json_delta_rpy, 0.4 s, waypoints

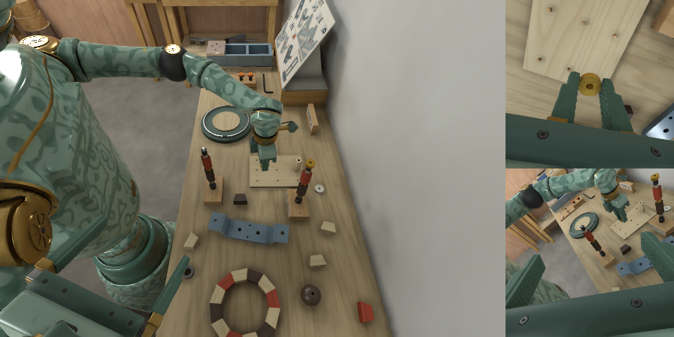R 261 -328 391, 54 78 -33, 73 -62 -28, 110. L 555 -39 86, 1 0 -100, -18 -98 -1, 24. Base. Camera 367 -473 705, 19 56 -81, 95 -32 0

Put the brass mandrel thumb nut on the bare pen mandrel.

{"right": {"position": {"x": -0.2, "y": 0.3, "z": 0.0}}, "left": {"position": {"x": -43.2, "y": -1.9, "z": 146.3}, "rotation": {"roll": 0.1, "pitch": 0.6, "yaw": 13.7}, "grip": 0.18}, "base": {"forward": -0.1, "left": 0.2, "turn_left": 0.0}}
